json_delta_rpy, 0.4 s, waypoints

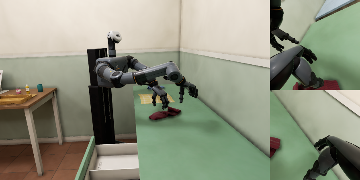R 746 -220 978, 9 12 -99, 59 80 15, 92, tips 17 -7 124, 29 101 125, 6 101 125, -13 41 66. L 567 -248 915, -2 0 -100, -96 28 2, 62, tips 17 -8 124, 27 -86 125, 6 -86 124, -13 -40 66. Base. Camera 947 -1328 1338, -44 86 -26, 89 45 -4

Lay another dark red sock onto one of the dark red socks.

{"right": {"position": {"x": -0.3, "y": -0.2, "z": 0.0}, "thumb": {"thumb_x": 0.1, "thumb_y": 0.0, "thumb_z": 0.2}, "index": {"index_x": -0.4, "index_y": 0.0, "index_z": 0.0}, "middle": {"middle_x": 0.0, "middle_y": 0.2, "middle_z": 0.0}, "ring": {"ring_x": 0.0, "ring_y": 0.0, "ring_z": 0.1}}, "left": {"position": {"x": -35.1, "y": 50.6, "z": -61.2}, "rotation": {"roll": -0.1, "pitch": -0.4, "yaw": -12.4}, "thumb": {"thumb_x": 0.1, "thumb_y": 0.3, "thumb_z": 0.0}, "index": {"index_x": -0.3, "index_y": 0.5, "index_z": 0.0}, "middle": {"middle_x": 0.0, "middle_y": -0.2, "middle_z": 0.0}, "ring": {"ring_x": -0.1, "ring_y": -0.4, "ring_z": -0.1}}}
